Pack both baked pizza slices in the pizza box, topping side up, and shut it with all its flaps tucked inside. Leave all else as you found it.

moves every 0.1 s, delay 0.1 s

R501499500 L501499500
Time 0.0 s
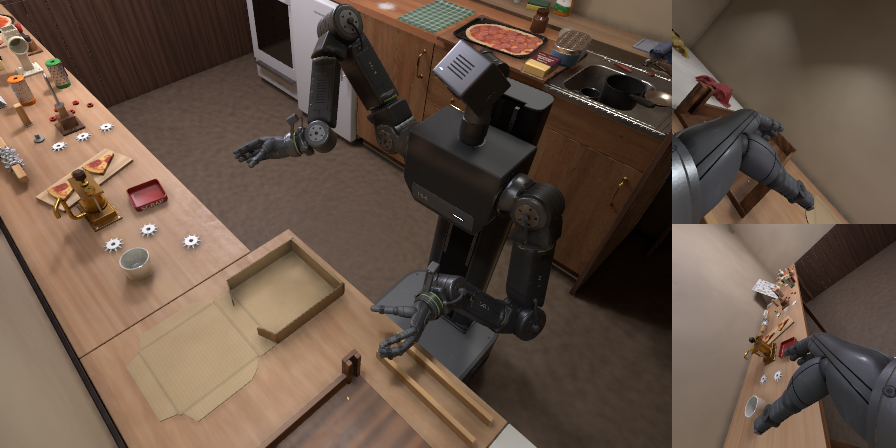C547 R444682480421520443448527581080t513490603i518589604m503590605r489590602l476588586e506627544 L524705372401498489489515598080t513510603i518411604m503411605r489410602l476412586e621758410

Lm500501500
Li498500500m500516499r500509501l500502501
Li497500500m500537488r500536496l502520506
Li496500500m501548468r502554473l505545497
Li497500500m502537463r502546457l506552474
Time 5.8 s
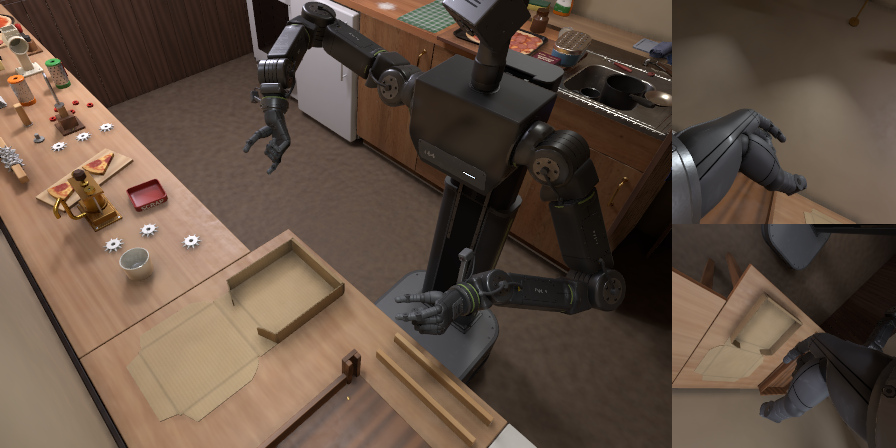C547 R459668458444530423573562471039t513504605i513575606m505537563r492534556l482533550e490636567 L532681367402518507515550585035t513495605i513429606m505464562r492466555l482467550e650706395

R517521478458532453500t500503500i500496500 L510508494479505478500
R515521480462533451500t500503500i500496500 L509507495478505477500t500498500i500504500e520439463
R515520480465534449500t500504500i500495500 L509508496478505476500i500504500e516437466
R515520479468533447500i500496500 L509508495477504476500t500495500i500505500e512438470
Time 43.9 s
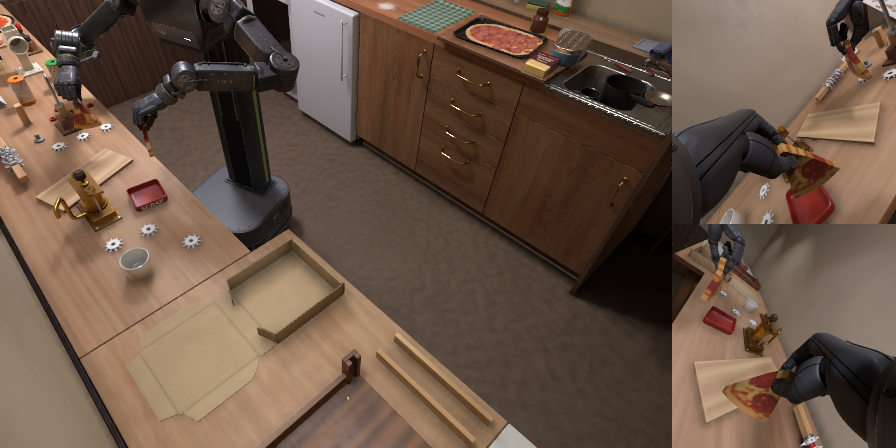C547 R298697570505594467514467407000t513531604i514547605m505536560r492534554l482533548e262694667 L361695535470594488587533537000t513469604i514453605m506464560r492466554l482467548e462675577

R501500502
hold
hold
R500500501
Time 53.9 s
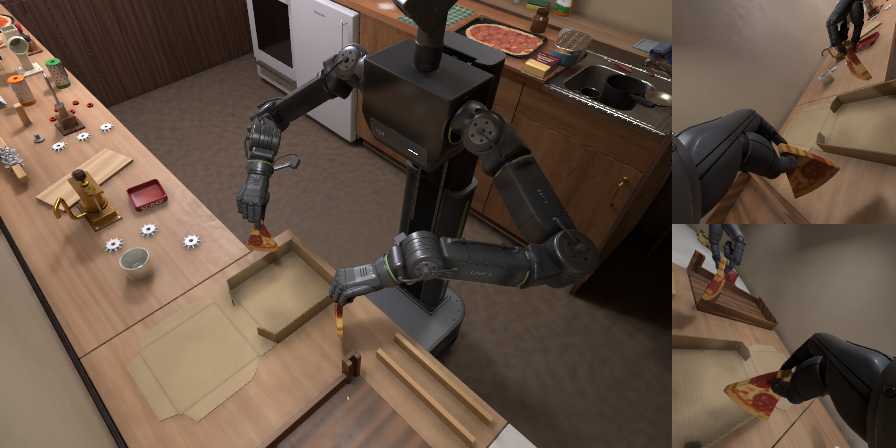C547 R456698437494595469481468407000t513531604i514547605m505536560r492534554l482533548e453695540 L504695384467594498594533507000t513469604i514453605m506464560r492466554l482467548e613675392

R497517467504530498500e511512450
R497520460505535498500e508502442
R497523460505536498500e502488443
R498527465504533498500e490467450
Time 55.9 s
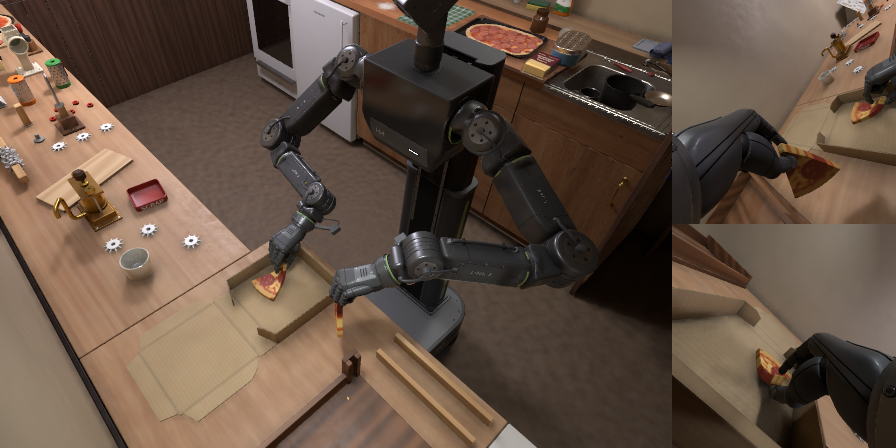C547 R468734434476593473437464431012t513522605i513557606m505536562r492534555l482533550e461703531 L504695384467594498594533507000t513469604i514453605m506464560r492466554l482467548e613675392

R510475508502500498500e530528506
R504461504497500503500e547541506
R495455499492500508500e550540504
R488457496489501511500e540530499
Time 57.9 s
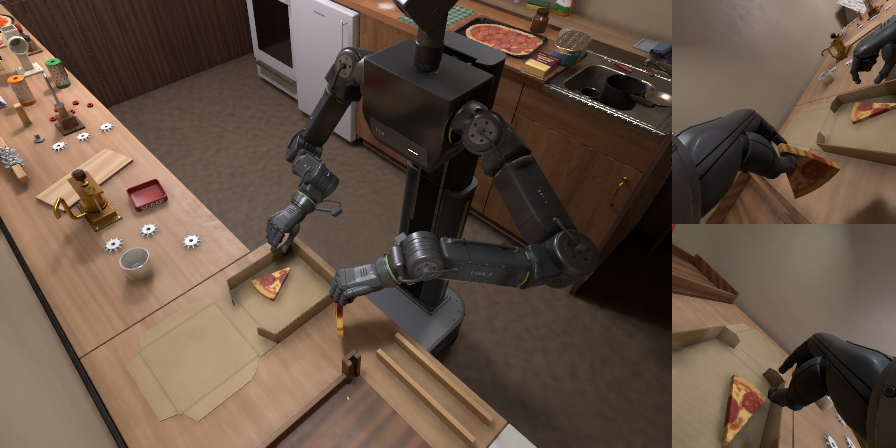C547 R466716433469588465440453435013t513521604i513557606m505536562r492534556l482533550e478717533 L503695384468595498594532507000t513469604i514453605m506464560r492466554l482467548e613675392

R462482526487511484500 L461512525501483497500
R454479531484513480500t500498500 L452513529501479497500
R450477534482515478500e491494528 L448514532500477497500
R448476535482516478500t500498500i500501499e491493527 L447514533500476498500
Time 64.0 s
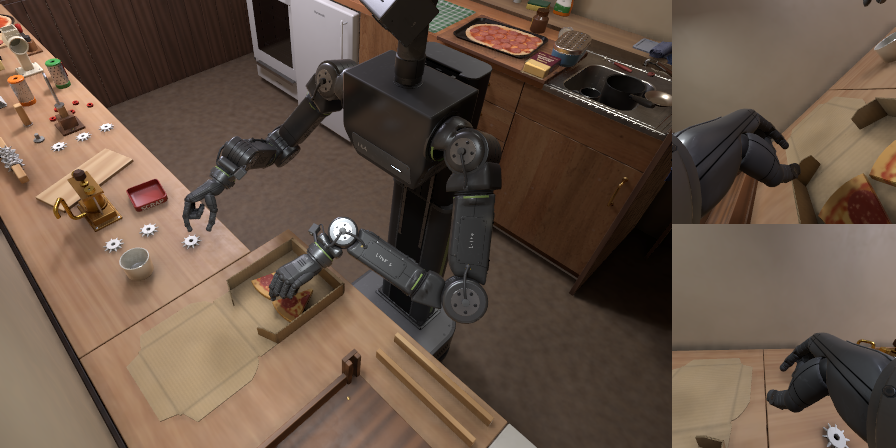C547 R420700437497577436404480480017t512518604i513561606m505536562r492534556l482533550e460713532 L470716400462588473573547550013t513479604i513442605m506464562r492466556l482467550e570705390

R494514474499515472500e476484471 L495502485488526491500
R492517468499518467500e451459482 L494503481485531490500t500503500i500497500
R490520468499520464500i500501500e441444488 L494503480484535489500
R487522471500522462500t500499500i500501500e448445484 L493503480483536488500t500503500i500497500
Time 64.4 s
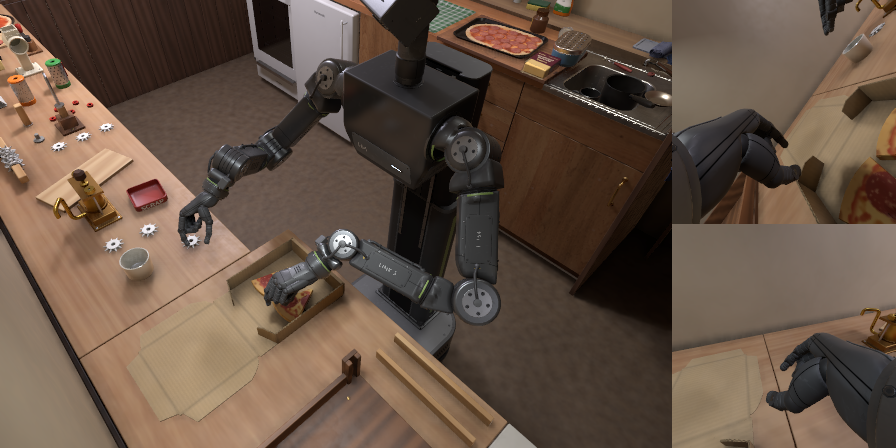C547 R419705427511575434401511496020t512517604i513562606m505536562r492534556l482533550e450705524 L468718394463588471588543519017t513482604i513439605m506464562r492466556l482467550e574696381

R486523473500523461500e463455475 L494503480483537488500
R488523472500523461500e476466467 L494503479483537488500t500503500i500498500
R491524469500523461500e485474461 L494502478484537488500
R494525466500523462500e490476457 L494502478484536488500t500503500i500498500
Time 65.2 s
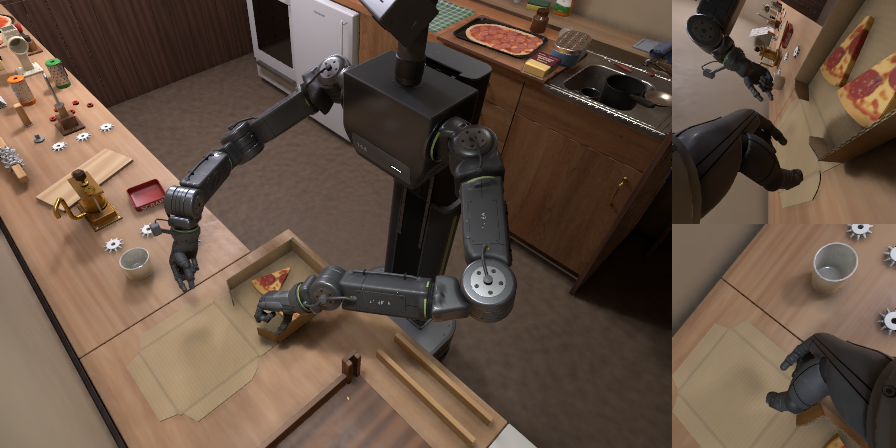C547 R414722406533556424451579537021t512516604i513563606m505536562r492534556l482533550e439686501 L464722382464587468578510439024t513486604i513435605m506464562r492466556l482467550e568665369

R499528472500519471500e510484454 L496517488490520494500
R499528480500514480500 L498524493
R500529489500508489500 L499530498
R501527496 L501530504
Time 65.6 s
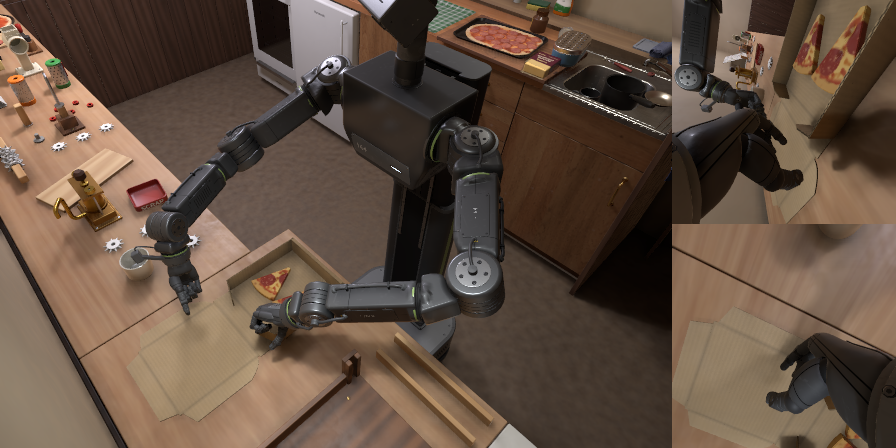C547 R414730398533547418481588543021t512516604i513563606m505536562r492534556l482533550e442682489 L462728378463587467567500426025t513487604i513435605m506464562r492466556l482467550e563664369

R502520500 L503523513
L507513521
L512505525
L518501524
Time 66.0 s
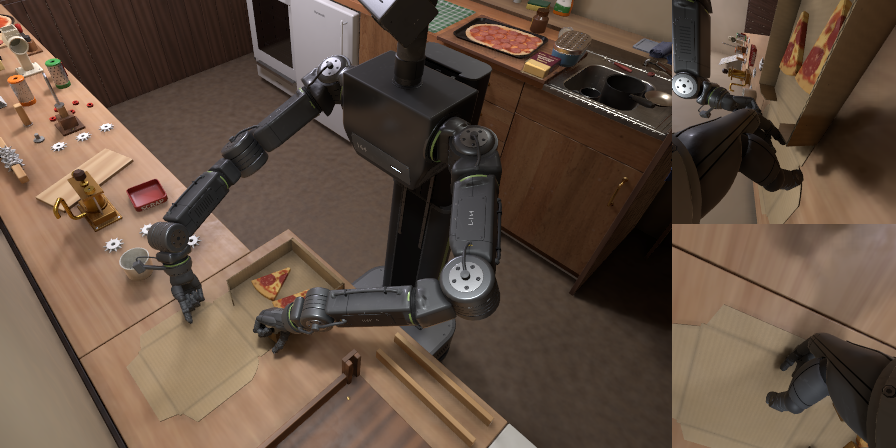C547 R414735398533547418482588543020t512516604i513561605m505536562r492534556l482533550e444683487 L464734383463586466567500425025t513487604i513435605m506464562r492466556l482467550e562667370

Ri500502500 L523500520
R501500501i499503500 L527500514
L528500507
Ri499504500 L526499502
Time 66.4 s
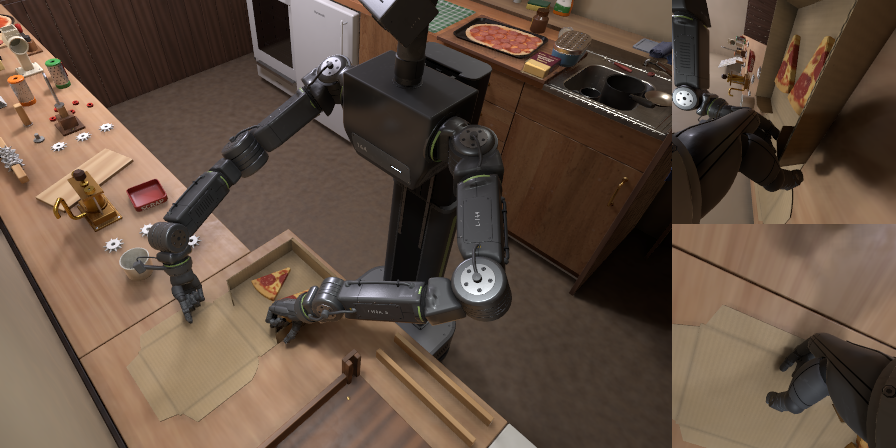C547 R414735398533547418482588544020t512516604i513561605m505536562r492534556l482533550e444683487 L471734388463586466567500426025t513487604i513434605m506464562r492466556l482467550e569667369

Ri499505500 L518498500i500500501
L508495501
Ri499505500 L496484504
Ri499505500 L484473508i500501500
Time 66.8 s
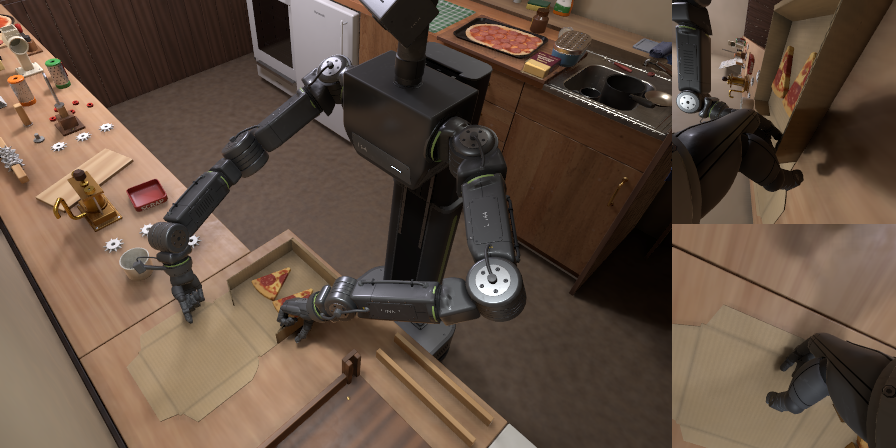C547 R414735397533547418482588544020t512516604i513561605m505536562r492534556l482533550e444683487 L475733388463586466567500426025t513487604i513433606m506464562r492466556l482467550e573667369

Ri499506500 L470467516
L458469524i500501499e457492504
L447478533e444496509
Ri499506500 L439487540
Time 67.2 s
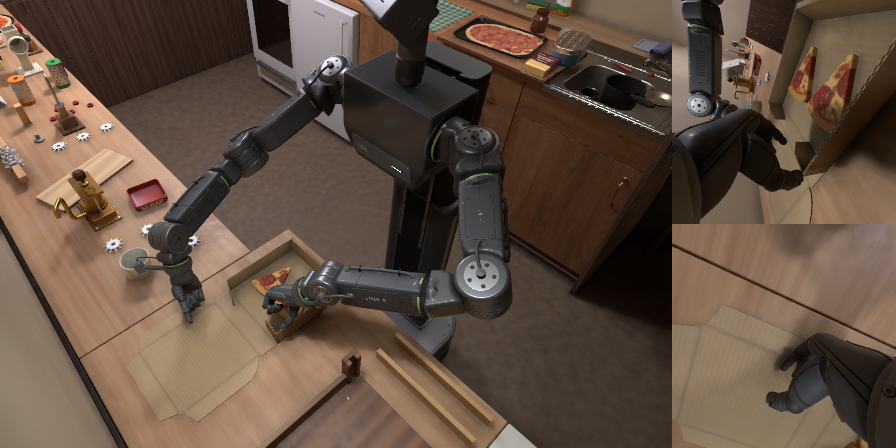C547 R414735397533547418482588544020t512516604i513562605m505536562r492534556l482533550e444683487 L464724393463587467567500425025t513487604i513435605m506464562r492466556l482467550e562664369

L435494545
Ri500507500 L434497548
L433499549
L435501547
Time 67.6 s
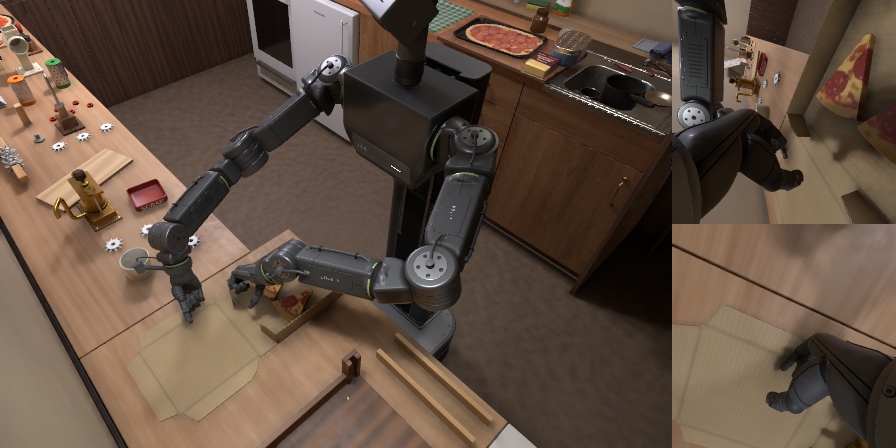C547 R414735397533547418482588544020t512516604i513562605m505536562r492534556l482533550e444683487 L443723407463587467567499425025t513487604i513435605m506464562r492466556l482467550e541666377

Ri499508501 L447512540
L462523530e462515534
L483530518e480517522
L500530508
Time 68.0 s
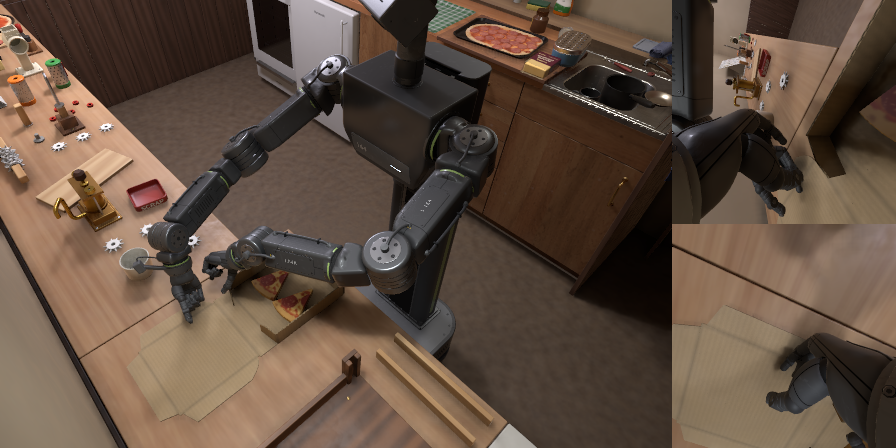C547 R414735397533547418482588543020t512516604i513562605m505536562r492534556l482533550e444683487 L429728417463587467567500425025t513487604i513435605m506464562r492466556l482467550e526670387

L515522505
Ri500509500 L523512506t500498500i500502500
L525505511t500495500i500505500r500500499
L524501514t501489499i501510499m500500498r500500498l500500498
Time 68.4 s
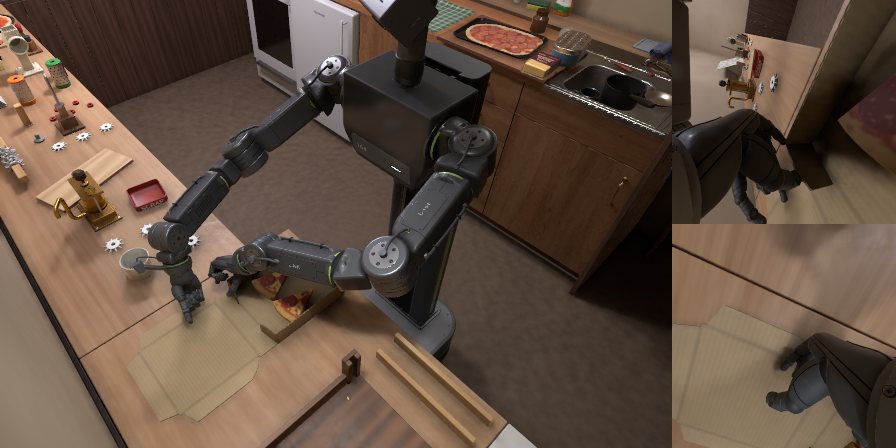C547 R414735397533547418482588543020t512516604i513562605m505536562r492534556l482533550e444683487 L434733419463586466567500425022t512485604i513436605m506464562r492466556l482467550e530674386

Ri499509500 L519500516t502484497i502515497m500500497r500500497l501500498
L515500515t501487498
L510499514t501489497i501511497m500500497r500500498l501500498
R500500503i499510500 L508499511t500497500i500506499m500500497r500500498
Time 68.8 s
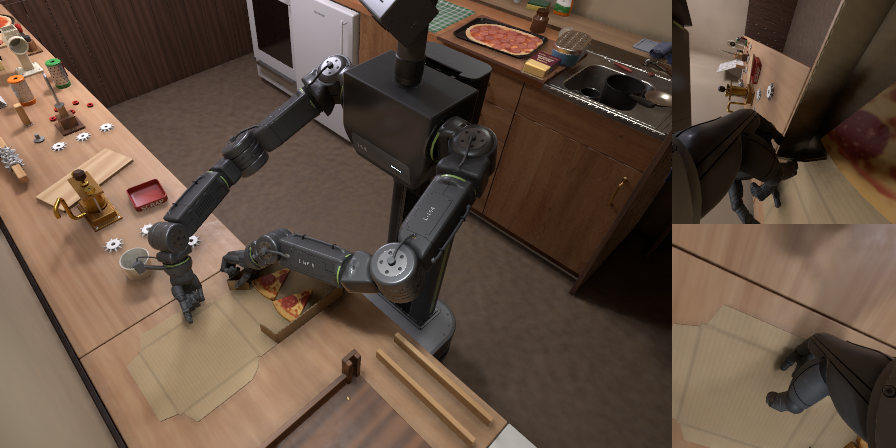C547 R414735397533547418482588543020t512516604i513562605m505536562r492534556l482533550e444683487 L438733424463586466567500425003t513472602i514447603m506464559r492466553l483467548e532677385

R497497506498499499500 L506499509t501498500i501506499r500500498l500500498
R493494511495499498500 L505500506t501498499i501506498m500500497r500500498l500500498
R489491515493498497500i500509500 L503500505t501502500i500501500r500500498
R486489519491497496500 Lt500499500i499502500m500500498r500500498l500500498
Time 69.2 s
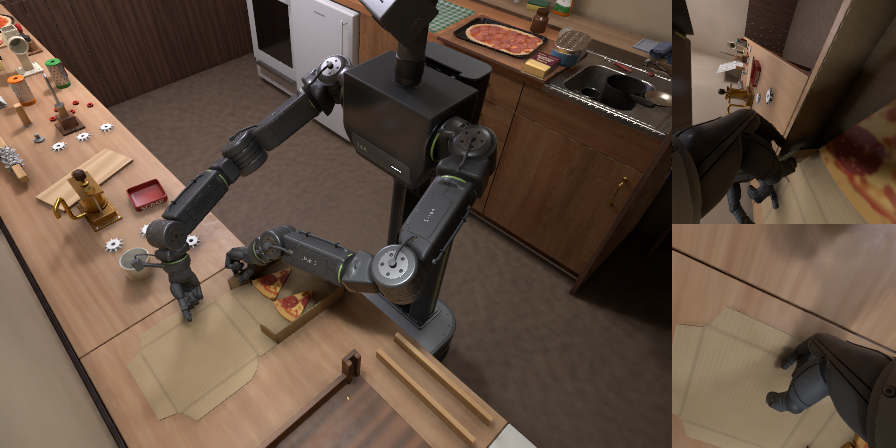C547 R412734399535543417484590540023t512516604i512568605m505536562r492534556l482533550e443684490 L440734426463587467567500425001t513470602i514451603m506463555r492467550l482467545e533678385

R484491522489496496500i500504500 L502499503i499500501m500499498r500499498l500499498
R483493523488496495500i500497500 Li500501500
R483497524487497495500i500493500 L502499502t500497500i500502500
R483500524487497494500i500492500 L501499502t501497500r500499499l500499500
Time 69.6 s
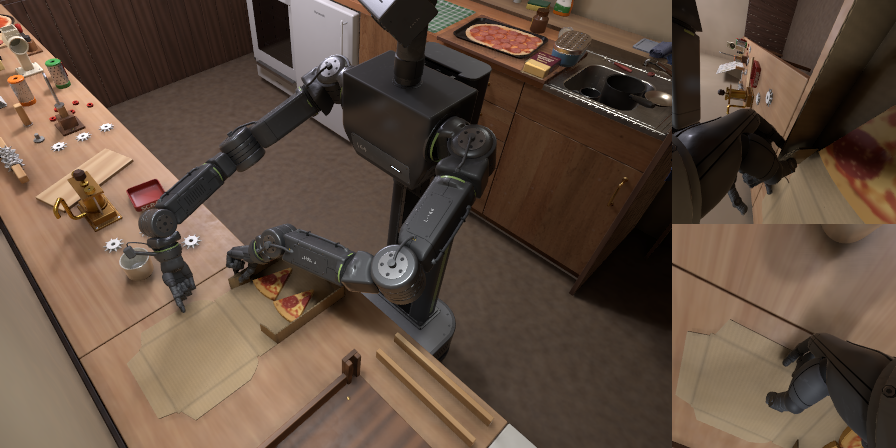C547 R407731406540531414487595529024t512516604i512568605m505536562r492534556l482533550e441685496 L440733426463587466567500425001t513471603i514451604m506463553r492466549l482466544e533678385

R484501522488497495500 L501499502
R486502520490497496500 L501499502t501497500i501503500
R491501514493498497500 Lt500497499r499499499
Li500503499
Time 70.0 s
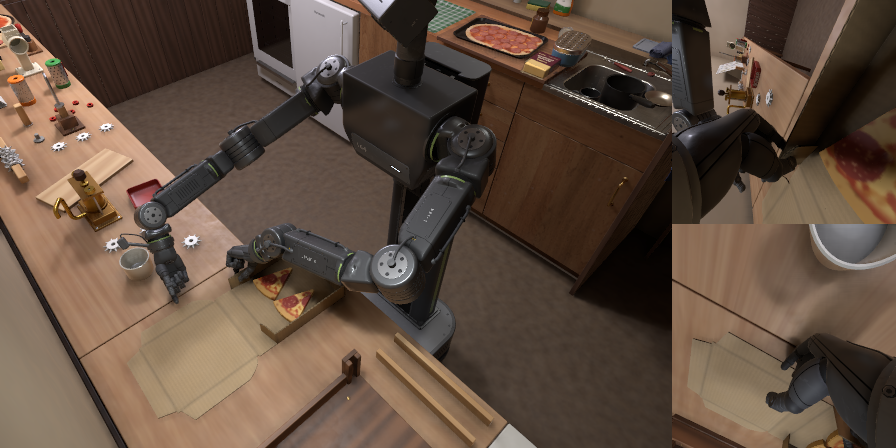C547 R402732412544519412492598517021t512516604i512564605m505536562r492534556l482533550e441686498 L440733427463587466567500425000t513469603i514452604m506463553r492465548l482465544e533678385

Lt500496499i500504499
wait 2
Lt501496499
hold
Lt501495499
R502498501
hold
R503498501 Li501504499
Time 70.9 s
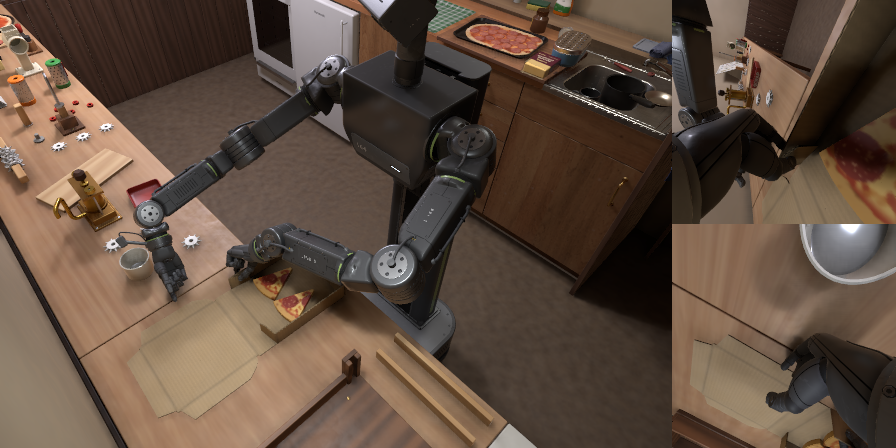C547 R401732413544517412492598516021t512516604i512563605m505536562r492534556l482533550e440686498 L440733427463587466567500425000t513469603i514453604m506463553r491464547l482465544e533678385

hold
Li501505499
hold
hold
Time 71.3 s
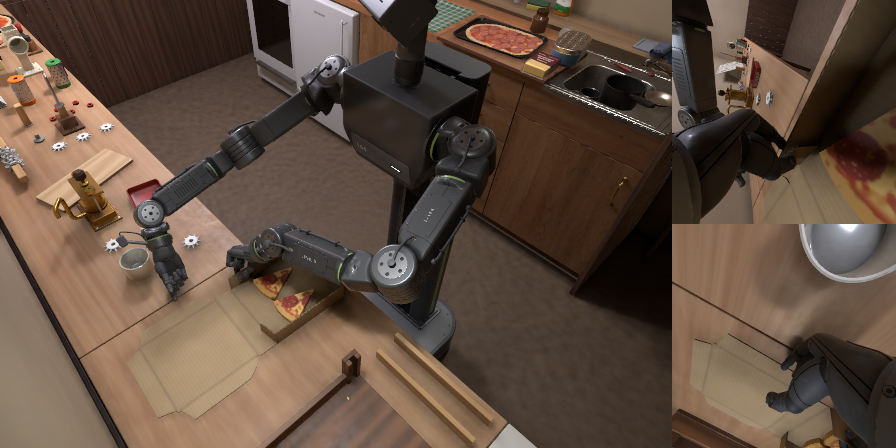C547 R402732413544517412492598516021t512516604i512563605m505536562r492534556l482533550e440686498 L440733427463587466567500425000t513469603i514453605m506463553r491464547l482465544e533678385

Lt501494499
L502497500502501501500t501490497i501509496
L504491499504501503500t502486495i502513494
L506484497507502506500
L507478496509502508500t502486494i503513494l500500499
R505498497t501501500i501497500 L508477496509502508500
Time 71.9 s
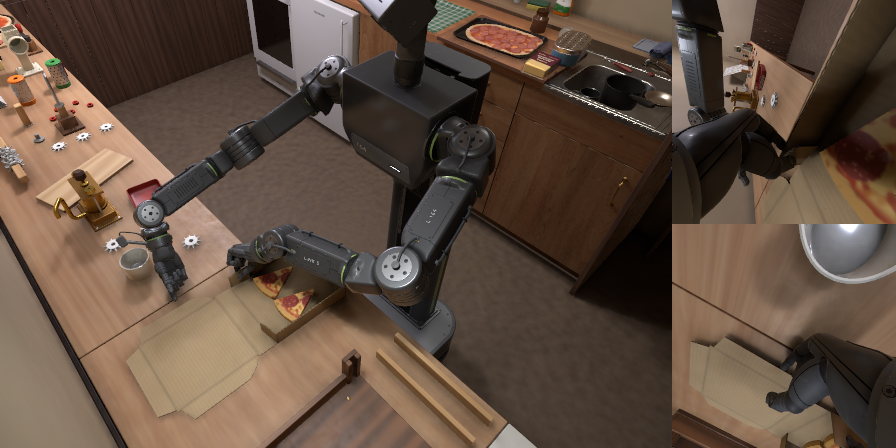C547 R401732413544517412492598516021t512516604i512563605m505536562r492534556l482533550e440686498 L441730427458586472565507425000t513468603i514454604m506463553r491464547l482465543e536677383

R511498491500501500500t501506499i501492499m500500499r500500499l500500499 L506482497507502506500t502483493i503517493
R516499486499502501500t501500500i500499500m500500501r500501500l500499500 L504489499t501480491i501520490
R520499482498502502500t501508499i501491498m500500499r500500499l500500499 L502495500t502477489i503523488
R519499485495501507500t500500501i500500501m500500501r500500501l500500501 L501503502498500499500t504473486i506526485
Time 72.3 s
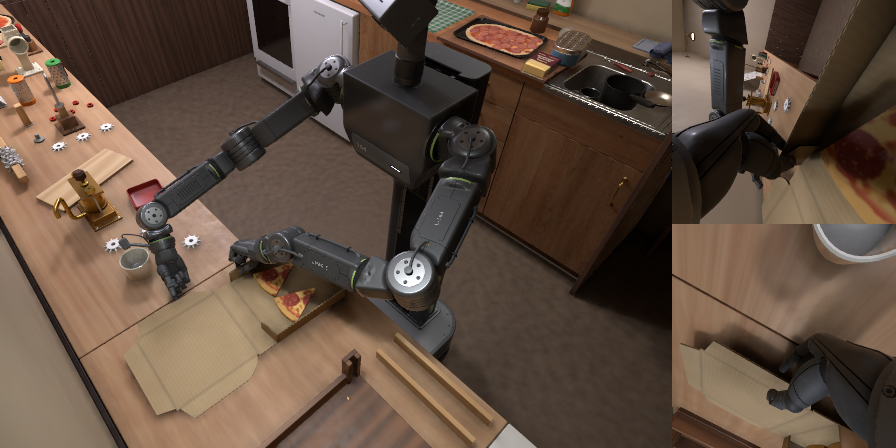C547 R405732409543517411492599515016t513519604i513559605m505536562r492534555l482532550e441688498 L442725426453586478563515424000t513467603i514454604m506463553r491464547l481465543e540677381

R514498491490498514500t500504499i501495499r500499500l500501500 L499511503495500496500t505470483i506528482
R508498498485496520500t500512497i501488497m500500498r500500498l500500498e503517525 L498518505493500494500t505469482i507529481
R504496502482494524500t502522493i503478492l501500498 L497521506491500493500
R503491505481493527500t502520493i503480492m500500497l501500498 L497520506491500494500m500500499
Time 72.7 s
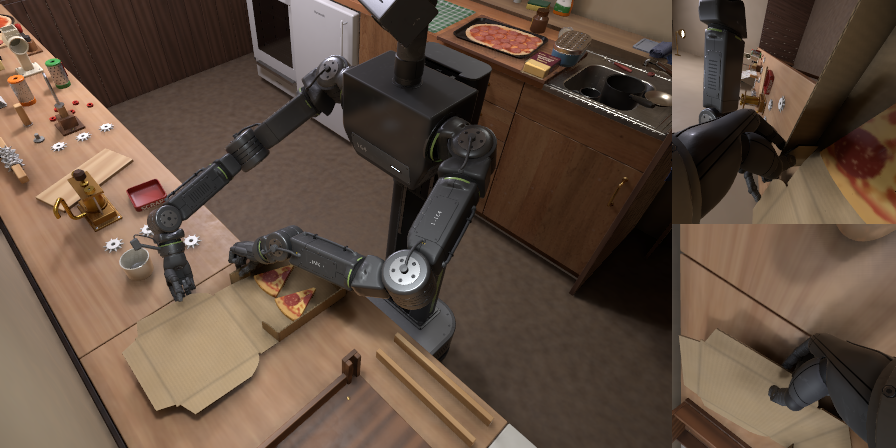C547 R408731407543513411474597502000t514531602i514547603m506536560r492534554l482533549e442693505 L441730427458587473564507423000t513467603i514454604m506463553r491464547l481465543e536677383

R504480506481492530500t502516493i503484492m500500497r500500498l501501498 L498515504493500497500t504476488i505524487r500499499
R507468506482491533500t501511496r500500498 L500510503495500499500t504482492i504518491m500499499l500499500
R508459506483490536500t502512495i502485493m500500497r500500498l500500498 L502506502496500501500t504478490i504521489e497502503
R510453507485490536500t503513495i503484493r500500498l500500498 L503504502497500502500t505475487i505524486
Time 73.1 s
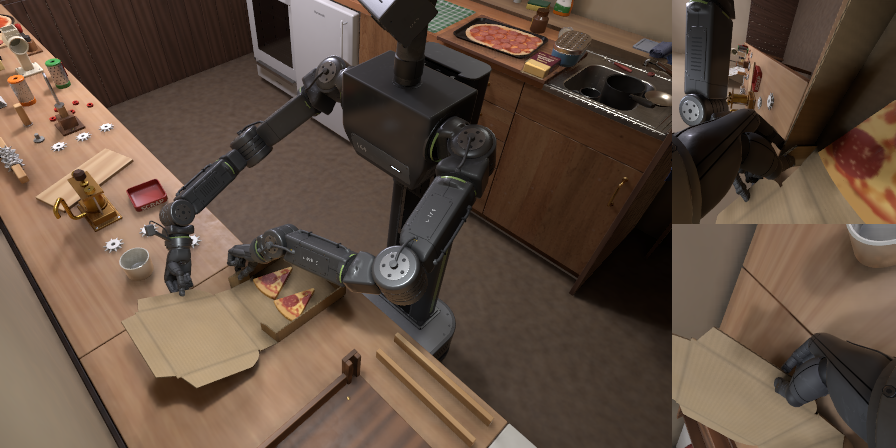C547 R409726409547511412449584483000t512535601i514545602m506536558r492534552l483534547e443697513 L440733427460586468564501423000t512467603i514454604m506462552r491464547l481465542e534678385

R512450508488489535500i503485494m500500497r500500498 L503503502497500503500t506472485i506527484
R516450509491489533500t505510496i503486494r500500498l500500498 L503504502497500503500t507469482i507529481
R519450511492489533500t505506499i502489496m500500498r500500498 L503504502497500503500
R523453514493490532500t505501501i501493498m500501498r500501498l500501498 L503504502497500503500
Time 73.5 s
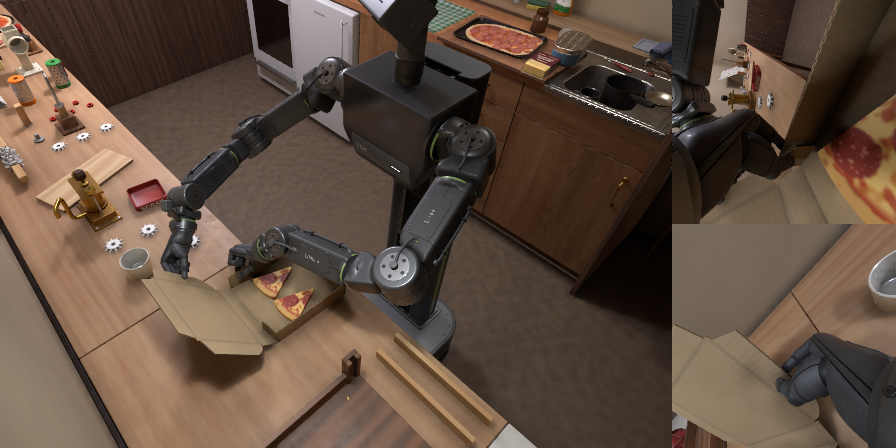C547 R414711412552520417423553465000t511535601i514545603m506537555r492534549l482534544e442696525 L440733427457583464564500423000t512467603i514454604m506462552r491463547l481464543e534679385

R527457517493492531500t504499501i500497499 L503503502497500503500
R532462520494494531500t503498501i500499500 L503502501497500503500
R535467523494495530500t501497501i500501500m500500501r499501500 L503502501497500503500
R537472525495496530500t500498501m500500502r499501501l500500501 L503502501498500503500
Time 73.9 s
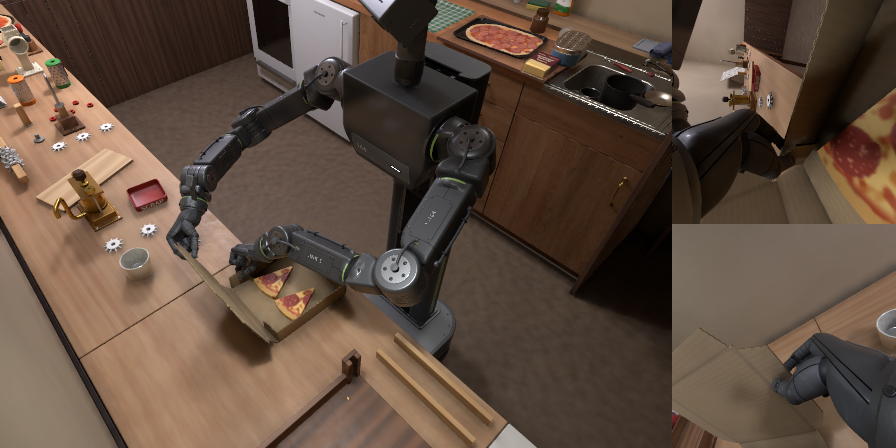C547 R422699418549532419413523456000t514532603i514546604m506538553r492535548l482535543e442694535 L440733428454580461564500423000t512467603i514454604m506462552r491463547l481464543e535681385

R537479526495498529500t499498501i500501501m500499503r500500502l500499502 L503502501498500503500
R537487526496499528500t498495501i499506501m500499505r500499505l500499504 L502502501497500504500
R535494525496500526500i499506501r500499504 L502502500
R526497518497500519500i499505501 L502502500498500503500
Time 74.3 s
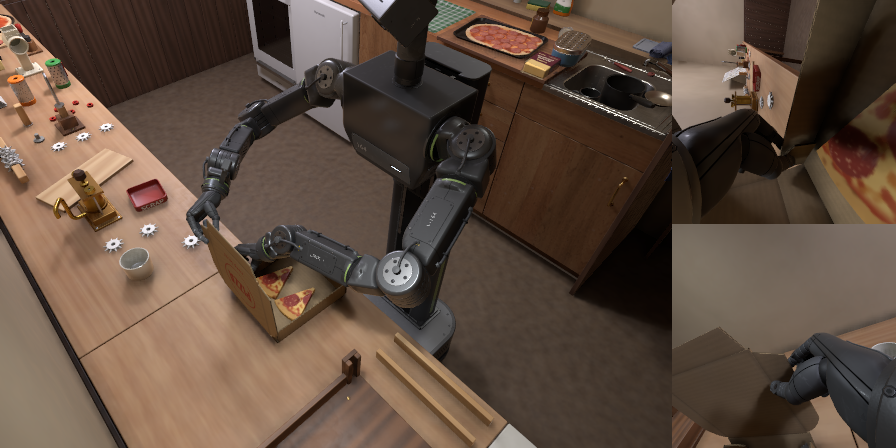C547 R433694426539542418411493455004t513528604i513553605m506536558r492534552l482534547e446696545 L441733428451577459564500423000t512467603i514454604m506462552r491463547l481464543e536683386

Rm500500502r500500502l500500501e508503511
Rl500500501
R503500501i500498499m499500502r500500502l500500501
Ri500497499r500500502l500500501
